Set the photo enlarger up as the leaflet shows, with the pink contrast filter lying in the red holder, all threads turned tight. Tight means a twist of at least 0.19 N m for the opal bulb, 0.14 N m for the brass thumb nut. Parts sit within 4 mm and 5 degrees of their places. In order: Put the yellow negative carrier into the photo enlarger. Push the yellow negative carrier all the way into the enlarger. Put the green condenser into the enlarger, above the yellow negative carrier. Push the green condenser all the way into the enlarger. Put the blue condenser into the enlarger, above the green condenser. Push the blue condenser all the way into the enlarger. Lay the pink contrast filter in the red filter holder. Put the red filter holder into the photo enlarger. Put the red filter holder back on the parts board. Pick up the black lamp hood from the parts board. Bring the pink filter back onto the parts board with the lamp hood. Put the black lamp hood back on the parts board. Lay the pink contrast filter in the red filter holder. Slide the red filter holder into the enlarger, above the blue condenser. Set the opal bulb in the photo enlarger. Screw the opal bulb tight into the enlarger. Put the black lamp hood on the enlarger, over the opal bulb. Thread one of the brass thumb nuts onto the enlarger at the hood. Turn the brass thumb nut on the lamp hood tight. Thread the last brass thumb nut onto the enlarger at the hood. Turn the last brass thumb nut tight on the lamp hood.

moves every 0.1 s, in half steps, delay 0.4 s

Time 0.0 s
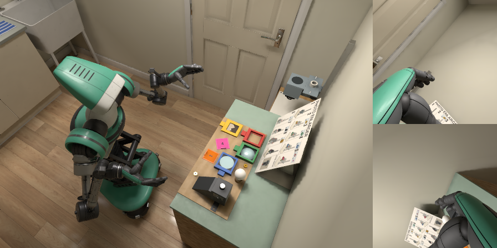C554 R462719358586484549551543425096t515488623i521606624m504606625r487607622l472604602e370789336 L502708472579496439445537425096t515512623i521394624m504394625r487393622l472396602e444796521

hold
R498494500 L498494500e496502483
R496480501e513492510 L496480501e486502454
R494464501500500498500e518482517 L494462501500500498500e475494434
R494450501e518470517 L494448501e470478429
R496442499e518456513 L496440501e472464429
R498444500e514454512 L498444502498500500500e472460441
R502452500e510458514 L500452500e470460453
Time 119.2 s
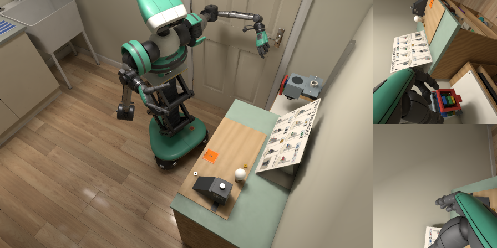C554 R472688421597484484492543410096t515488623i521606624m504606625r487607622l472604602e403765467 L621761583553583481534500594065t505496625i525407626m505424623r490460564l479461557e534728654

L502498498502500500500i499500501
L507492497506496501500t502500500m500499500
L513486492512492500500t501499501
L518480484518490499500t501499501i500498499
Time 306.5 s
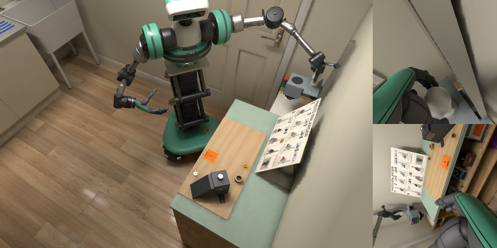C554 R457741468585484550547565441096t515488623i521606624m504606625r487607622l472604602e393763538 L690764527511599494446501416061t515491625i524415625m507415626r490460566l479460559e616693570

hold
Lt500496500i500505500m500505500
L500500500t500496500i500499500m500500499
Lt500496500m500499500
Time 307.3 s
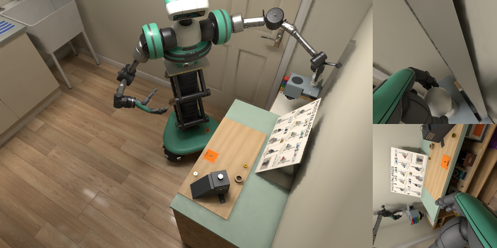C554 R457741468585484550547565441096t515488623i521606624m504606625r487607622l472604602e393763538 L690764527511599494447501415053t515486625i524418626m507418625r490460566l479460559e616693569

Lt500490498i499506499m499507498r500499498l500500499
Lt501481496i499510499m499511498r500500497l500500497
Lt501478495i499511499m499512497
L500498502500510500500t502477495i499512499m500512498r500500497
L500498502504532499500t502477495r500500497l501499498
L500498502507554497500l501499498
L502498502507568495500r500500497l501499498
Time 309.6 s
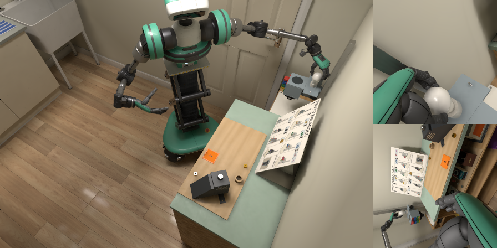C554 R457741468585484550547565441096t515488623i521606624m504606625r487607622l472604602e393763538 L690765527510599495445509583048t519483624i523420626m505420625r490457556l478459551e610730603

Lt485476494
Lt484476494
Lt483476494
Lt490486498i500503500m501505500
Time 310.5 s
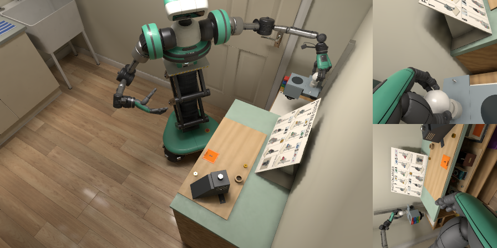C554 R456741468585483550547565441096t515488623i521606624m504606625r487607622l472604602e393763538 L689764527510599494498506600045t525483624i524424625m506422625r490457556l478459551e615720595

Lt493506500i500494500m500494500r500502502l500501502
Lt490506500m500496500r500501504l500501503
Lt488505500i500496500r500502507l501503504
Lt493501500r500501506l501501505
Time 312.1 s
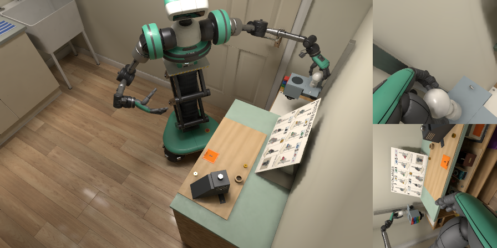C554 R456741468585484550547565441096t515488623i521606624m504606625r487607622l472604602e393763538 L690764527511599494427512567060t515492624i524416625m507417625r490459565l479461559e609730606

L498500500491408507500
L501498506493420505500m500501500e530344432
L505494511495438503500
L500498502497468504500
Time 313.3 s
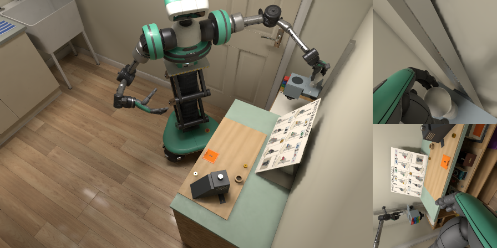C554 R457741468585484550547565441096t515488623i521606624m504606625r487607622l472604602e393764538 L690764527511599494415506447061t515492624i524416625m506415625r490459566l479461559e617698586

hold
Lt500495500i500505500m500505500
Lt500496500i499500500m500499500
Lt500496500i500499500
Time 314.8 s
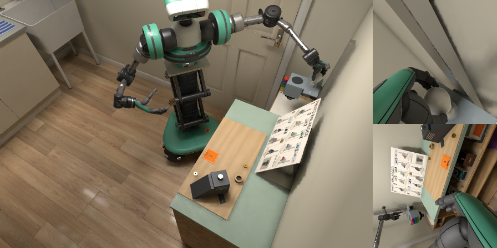C554 R457741468585484550547565441096t515488623i521606624m504606625r487607622l472604602e393764538 L690764527511599494412507454048t518483624i523419625m506419625r490459563l479461557e617705591

L500496502511586492500
L499496508509574493500t487480495i499508499m502513497r500499498l500499498
L502496512505554495500e489510519
L505496509503530496500t484482495
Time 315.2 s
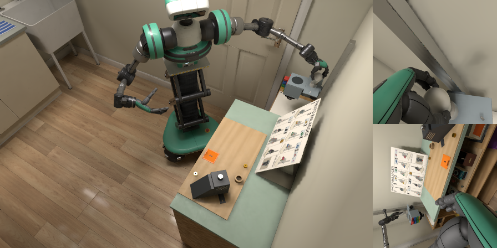C554 R457741468585484550547565441096t515488623i521606624m504606625r487607622l472604602e393763538 L690764526510599494400510501045t524480624i524422625m505419625r490459559l479460554e612728601

Lt481483495m502511497r499499499l500499499
L505498509502506500500m501512496r499499499
hold
hold
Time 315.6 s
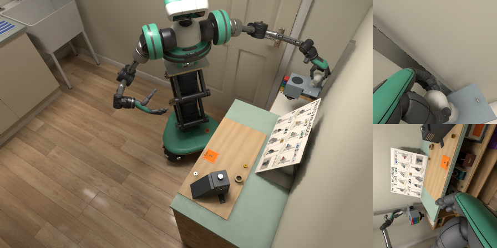C554 R456741467585483550547565441096t515488623i521606624m504606625r487607622l472604602e393763538 L690764525511599493411513544039t527477624i524425625m505420626r491459557l478459552e609732605

Lt494491498i500503499m501507498
Lt498498500i500501500m500501500
Lt500501500i500499500m500499500
L505498509t498502500i500499500m499498500
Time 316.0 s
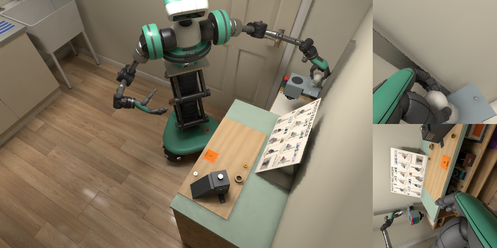C554 R456742467585483550547565441096t515488623i521606624m504606625r487607622l472604602e393763538 L689764525512599493413514546038t526477624i523426625m506421625r490458556l478458551e609732605

L503490508502500502500t497502500i499498500m499498500
L501478506t497502500i499498500m499498500
L495456505t493509500i499493500m500493499r500501502l500501502
L487440506t490514500i500490500m500492499r500501504l501502503
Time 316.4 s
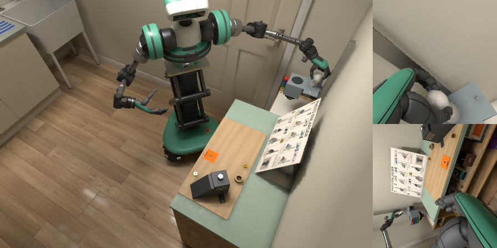C554 R457741467585484550547565441096t515488623i521606624m504606625r487607622l472604602e393763538 L690764526512599493413514547042t530478624i524424625m507419626r490458556l478458551e609732605

L470438514t490511500i500493500m501495499l501502506
L452446525m501500500r500501506l500501504
L430458540t496501500i500501500m500503500
L414468550r500501505l500500502e458542540
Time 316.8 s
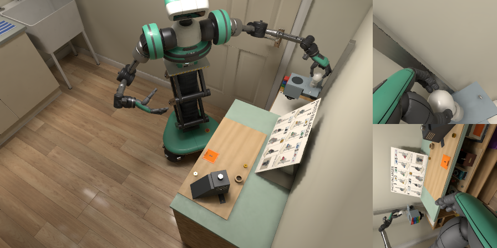C554 R457741468585484550547565441096t515488623i521606624m504606625r487607622l472604602e393763538 L690758528511599494413513547053t525484624i523418625m506415625r490458557l478459552e609731606

L407474555r500500502e451542544
L412476552r500500502l501500502
L430482538t499499500
L452490525
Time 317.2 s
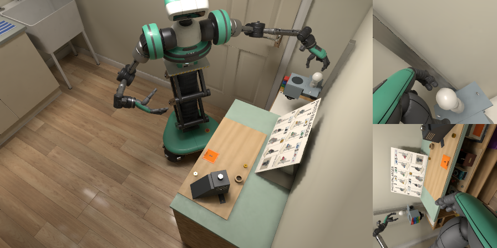C554 R457741468585484550547565441096t515488623i521606624m504606625r487607622l472604602e393763538 L678748533512599494413513547065t516493624i523413625m506413625r490460564l478460557e603738611

L476496511l500501501
hold
hold
hold
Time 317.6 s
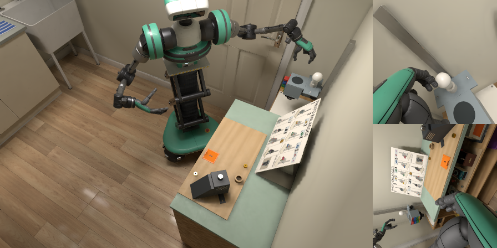C554 R457741468585484550547565441096t515488623i521606624m504606625r487607622l472604602e393763538 L662743543512599494413514547064t516493624i523414625m506414625r490460566l479460559e595745617

hold
B504495498
B512485494
B521473490
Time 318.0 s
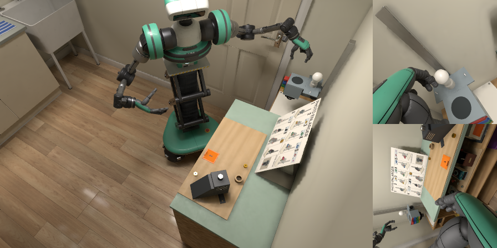C554 R457741468585484550547565441096t515488623i521606624m504606625r487607622l472604602e393763538 L661743544511599494413513547064t515493624i523414625m506414625r490460566l478461559e595745617

B528463487
B534455484
B539450482
L498498500 B540448481
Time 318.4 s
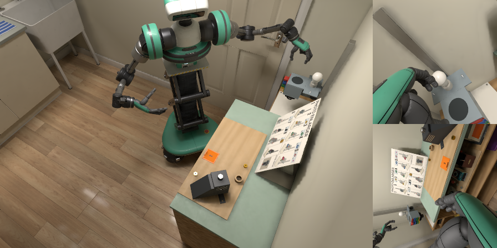C554 R453740464586484549546565440096t515488623i521606624m504606625r487607622l472604602e389763534 L658744537510599493413512548064t515493624i523414625m506414625r490460566l478461560e592745610

B540449481
B537452482
B533457484
B527464487
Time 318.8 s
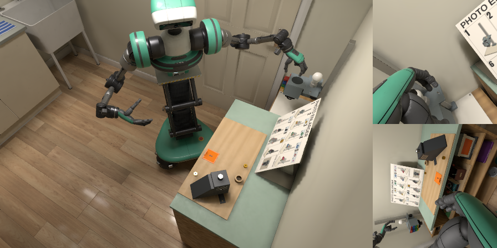C554 R432741444588484544543565438096t515488623i521606624m504606625r487607622l472604602e372763519 L640743507510599493416512553064t515493624i523414625m506414625r490460566l478461560e579745585

B521474490
B512485494
hold
hold
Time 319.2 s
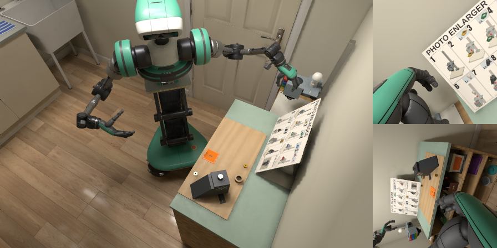C554 R414742430590483541541565436096t515488623i521606624m504606625r487607622l472604602e360763508 L625743484510599493418512556064t515493624i523414625m506414625r490460566l478461560e569745567

hold
hold
hold
hold
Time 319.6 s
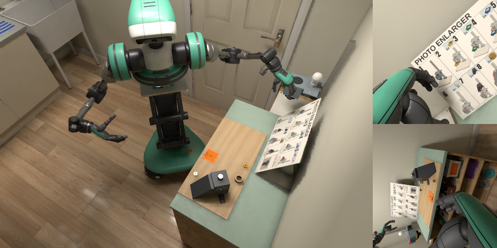C554 R409741426590484539540565435096t515488623i521606624m504606625r487607622l472604602e354763503 L620743477510599493419512557064t515493624i523414625m506414625r490460566l478461560e564745557

hold
hold
hold
hold
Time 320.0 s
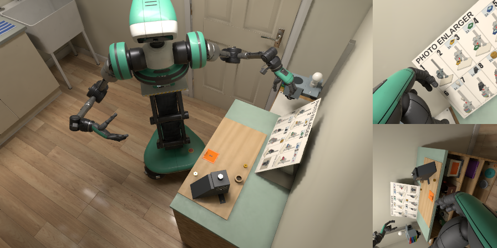C554 R409741426590484539540565435096t515488623i521606624m504606625r487607622l472604602e354763503 L620743477510599493419512557064t515493624i523414625m506414625r490460566l478461560e564745558

hold
Lt500502501i500497501m500499501
Lt500507501i499492501m500494501r500503509l500500502
Lt500514500i498488501m499487501r498491538l501500523
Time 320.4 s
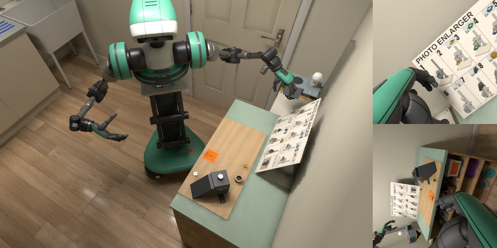C554 R409741426590484539540565435096t515488623i521606624m504606625r487607622l472604602e354763503 L620743477510599493419512557064t515493624i523414625m506414625r490460566l478461560e564745558

Lt500517499i498484499m498483500r497462554l498479545
Lt500513498m498485499r497436545l492445543
Lr499445520l492440523
Lr501466502l494454499
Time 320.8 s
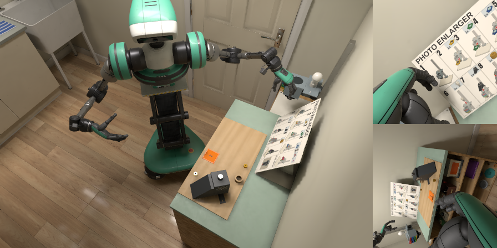C554 R409741426590484539540565435096t515488623i521606624m504606625r487607622l472604602e354763503 L620743477510599493419512557077t515499625i523406626m506408626r490463578l479463564e564745558

Lm500499500r501486498l500482494
L498500500r500493499l501493497
L489498490498504498500
L477496477497506493500
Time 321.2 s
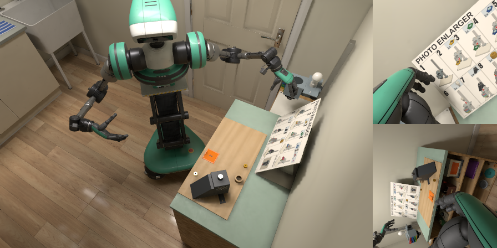C554 R409741426590484539540565435096t515488623i521606624m504606625r487607622l472604602e354763503 L620743477510599493419512557096t515512623i521396625m504394625r487400623l471404606e564745558

L458494456496512487500l500498499
L438494439492518483500
L426494427488520482500
L422494422486520486500e503500494
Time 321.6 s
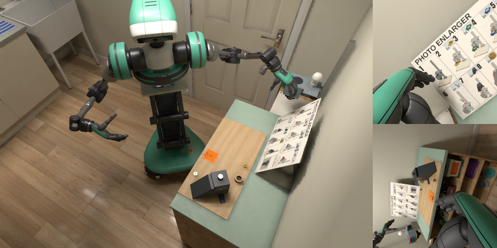C554 R409741426590484539540565435096t515488623i521606624m504606625r487607622l472604602e354763503 L618743475512599491420515559096t515512623i521396625m504393625r488393622l472397603e563745557

L421496420485520490500
L423500420485518492500
L423502420484516496500
L423502418486516500500
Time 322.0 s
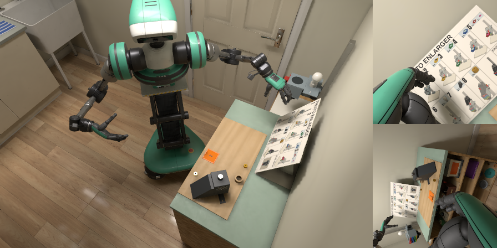C554 R409741426590484539540565435096t515488623i521606624m504606625r487607622l472604602e354763503 L605741460522596482431528567096t515512623i521396625m504393625r488393622l472396602e563746556

L423504418486516502500e532474462
L425508419487514504500e537466457
L425512420491512507500e542454449
L426512421493512507500e545440442
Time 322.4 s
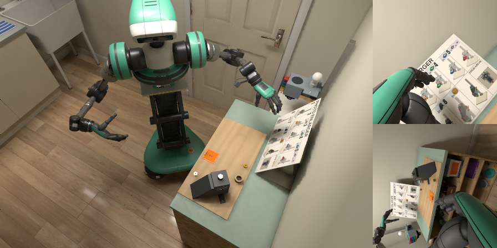C554 R409741426590484539540565435096t515488623i521606624m504606625r487607622l472604602e354763503 L591741445523593472440537571096t515512623i521396625m504393625r488393622l472396602e566745553

L442510439497510506500
L464508458
L476504472500504502500
L475504474500504502500
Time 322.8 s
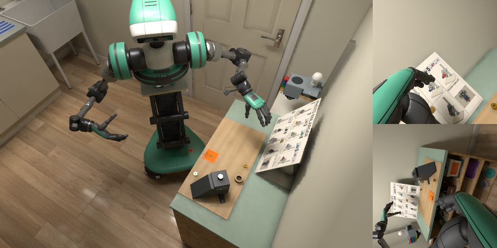C554 R409741426590484539540565435096t515488623i521606624m504606625r487607622l472604602e354763503 L573743426517591462446540574096t515512623i521396625m504393625r488393622l472396602e576734541

L473504474500504502500e516440470
L478506473500504502500e511454467
L475508466502504502500e496532457
L462512454504506501500
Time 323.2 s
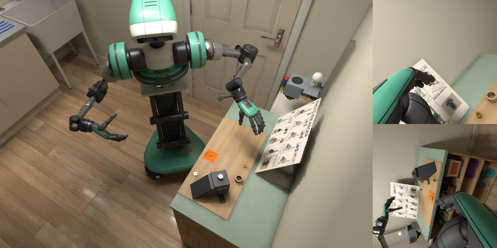C554 R409741426590484539540565435096t515488623i521606624m504606625r487607622l472604602e354763503 L566745419514591462448540576096t515512623i521396625m504393625r488393622l472396602e581723534

L448514442506508501500
L439518433508510497500
L430520423513510496500
L425524417515512492500
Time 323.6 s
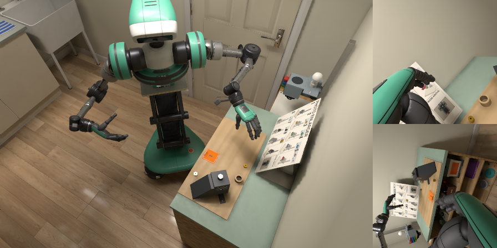C554 R409741426590484539540565435096t515488623i521606624m504606625r487607622l472604602e354763503 L560746412512592462450538578096t515512623i521396625m504393625r488393622l472396602e580727525

L423526414518512488500
L425530417523512483500
L426530421525512479500
L432530426525514477500
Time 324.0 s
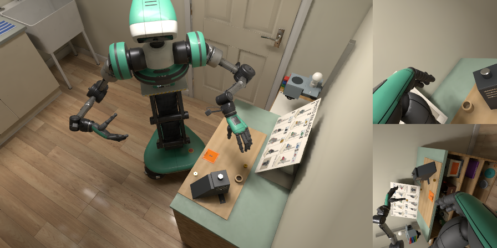C554 R409741426590484539540565435096t515488623i521606624m504606625r487607622l472604602e354763503 L546751397512595470457532584096t515512623i521396625m504393625r488393622l472396602e570742503

L437530430526514475500
L446528438526512475500
L451528445524510475500
L458526454524508475500
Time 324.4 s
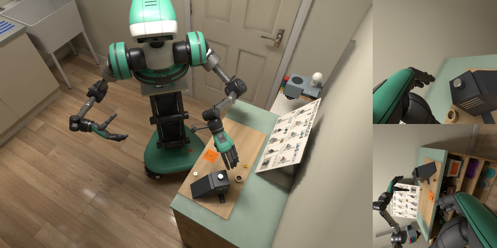C554 R409741426590484539540565435096t515488623i521606624m504606625r487607622l472604602e354763503 L531757381523596486469521593096t515512623i521396625m504393625r488393622l472396602e555744480

L463524460524508475500
L474518470519506480500
L485512480512506488500
L493506491505504495500
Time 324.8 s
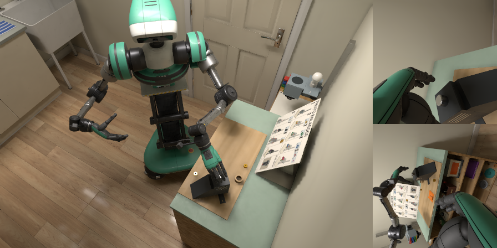C554 R409741426590484539540565435096t515488623i521606624m504606625r487607622l472604602e354763503 L521763370540592501479508597096t515512623i521396625m504393625r488393622l472396602e539738465

hold
L502500500500500500500
hold
L500500500
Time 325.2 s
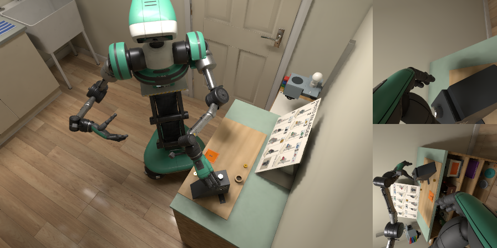C554 R409741426590484539540565435096t515488623i521606624m504606625r487607622l472604602e354763503 L517765366549587508484500599096t515512623i521396625m504393625r488393622l472396602e530734460

hold
L504506503
L508512503500498500500
L513524506
L517536507500498500500
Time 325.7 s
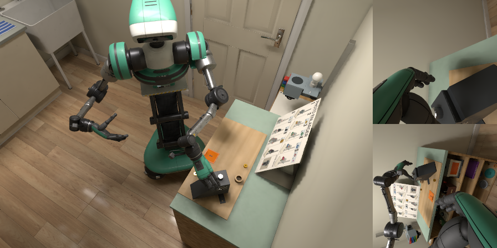C554 R409741426590484539540565435096t515488623i521606624m504606625r487607622l472604602e354763503 L517765366549587508484500599096t515512623i521396625m504393625r488393622l472396602e530734460

L519544507500498500500e515514510
L515546506500498500500
L513540506
L510536503
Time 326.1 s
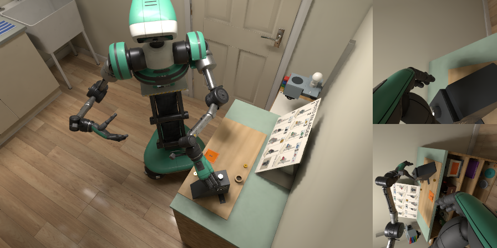C554 R409741426590484539540565435096t515488623i521606624m504606625r487607622l472604602e354763503 L519768366549587509483500598096t515512623i521396625m504393625r488393622l472396602e531736461

L506528503
L504520501
Li500498499
hold
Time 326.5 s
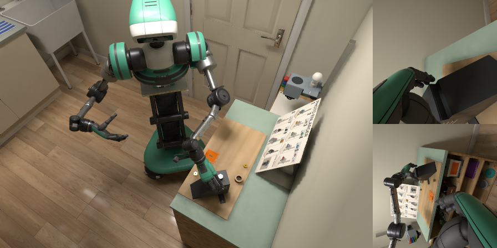C554 R409741426590484539540565435096t515488623i521606624m504606625r487607622l472604602e354763503 L522777367549587509482500598096t515512623i521396625m504393625r488393622l472396602e533739463

L500500502i500498499
Li500497499
Lt500498501i500499500m500502500r500502500l500501501
Lt500495501m500505500r500505500l500503502
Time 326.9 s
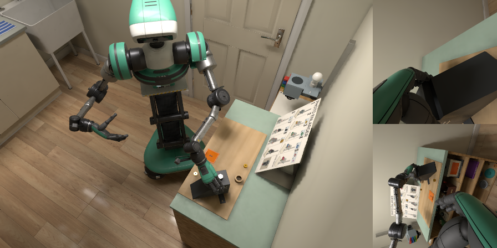C554 R409741426590484539540565435096t515488623i521606624m504606625r487607622l472604602e354763503 L523781367549587509482500598096t515512623i521396625m504393625r488393622l472396602e533740463

Lm500505500
Lt500493501m500505500r500504500
Lm500505500r500504500l500503502
Lm500505500r500504500l500504502
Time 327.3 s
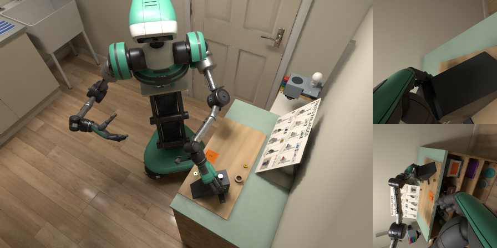C554 R409741426590484539540565435096t515488623i521606624m504606625r487607622l472604602e354763503 L523781368549587509482500598096t515511623i521395625m504395625r488395622l472397603e533740464

Lt500502500m500505500r500504500
Lm500505500r500504500
Lm500505500r500504500l500502501
Lt500499501i500504501m500501500l501503501
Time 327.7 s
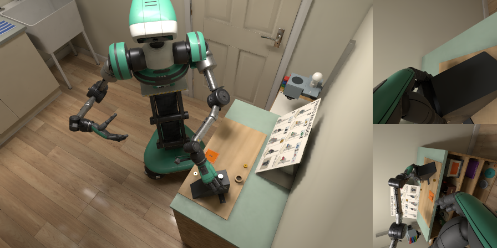C554 R409741426590484539540565435096t515488623i521606624m504606625r487607622l472604602e354763503 L523781368549587509482500598092t515506624i521395624m504402625r488401622l472401605e533740464

Lt500482503i500512503m500504500
Lt501465503i499519504m500508500
Lt502457499i499522503m500511499r500501500
Lt502462498m500513499r500506500
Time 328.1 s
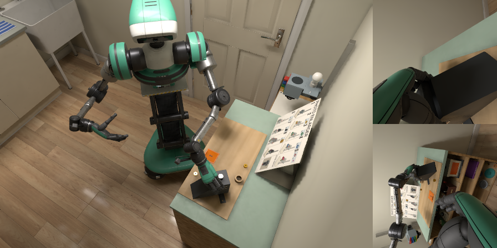C554 R409741426590484539540565435096t515488623i521606624m504606625r487607622l472604602e354763503 L523781368549587509482500598092t515507624i521396625m504406625r488406622l472404606e533740464

Lt501468498i500522503m500514499r500507500
L500496500t500470498r500508500
L498490500r500508500
L500476500t499468498r500505500
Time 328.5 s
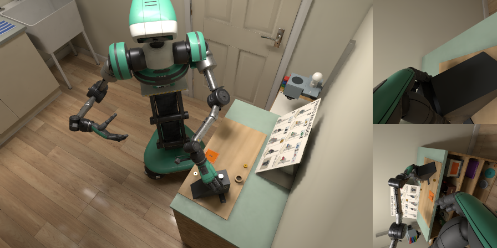C554 R409741426590484539540565435096t515488623i521606624m504606625r487607622l472604602e354763503 L523781368549587509482500598074t516493627i520403626m504406625r488406622l473405607e533740464

L498460500i500519502m501511499r500503500
L491442505
L482432510
L471434516
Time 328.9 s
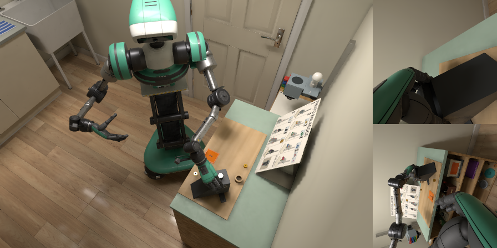C554 R409741426590484539540565435096t515488623i521606624m504606625r487607622l472604602e354763503 L522780368549587509482500598074t516496627i521404627m504408625r487408622l473405607e533740464

L465444521
L465456519
L474470514
L484484510t502467498i499516501m500511499r500504500
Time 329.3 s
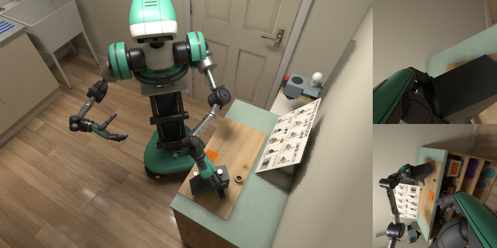C554 R409741426590484539540565435096t515488623i521606624m504606625r487607622l472604602e354763503 L520767369549587509482500598074t514496626i521406627m504408625r487408622l473405607e534736462

hold
hold
hold
B499501500
